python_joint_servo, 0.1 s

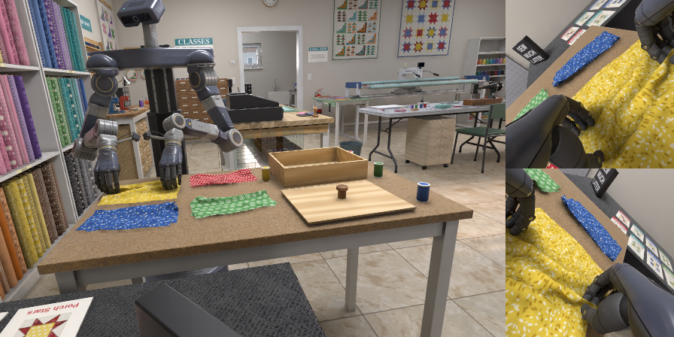R joints 73 24 -100 114 7 -74 28, 434 -131 15, 2 1 -100, 99 14 2, 0, tips 16 41 122, 21 56 124, 4 57 125, -13 54 122, -28 56 110. L joints 46 23 -89 110 -1 -81 41, 424 52 15, 1 0 -100, -99 14 -1, 39, tips 15 -19 124, 21 -72 125, 4 -74 125, -13 -71 122, -28 -72 109. Torso joints 563. Base. Camera 1497 207 360, -95 14 -28, 16 99 -5
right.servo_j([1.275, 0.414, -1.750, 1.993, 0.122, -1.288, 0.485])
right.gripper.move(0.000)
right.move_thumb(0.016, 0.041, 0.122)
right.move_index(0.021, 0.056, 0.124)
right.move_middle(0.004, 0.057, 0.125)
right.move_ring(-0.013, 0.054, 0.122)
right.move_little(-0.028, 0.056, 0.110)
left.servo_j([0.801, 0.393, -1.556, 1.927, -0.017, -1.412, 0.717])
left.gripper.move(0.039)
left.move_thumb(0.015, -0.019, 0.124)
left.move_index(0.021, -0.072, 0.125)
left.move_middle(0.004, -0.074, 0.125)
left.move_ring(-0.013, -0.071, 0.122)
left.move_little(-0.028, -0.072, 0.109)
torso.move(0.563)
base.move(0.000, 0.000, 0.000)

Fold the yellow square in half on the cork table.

right.servo_j([1.273, 0.414, -1.747, 1.993, 0.123, -1.288, 0.484])
right.move_thumb(0.016, 0.044, 0.121)
right.move_index(0.021, 0.053, 0.123)
right.move_middle(0.004, 0.056, 0.124)
right.move_little(-0.028, 0.055, 0.110)
left.servo_j([0.807, 0.391, -1.562, 1.923, -0.024, -1.403, 0.718])
left.gripper.move(0.027)
left.move_thumb(0.016, -0.028, 0.122)
left.move_index(0.021, -0.070, 0.125)
left.move_middle(0.004, -0.073, 0.124)
left.move_ring(-0.013, -0.070, 0.122)
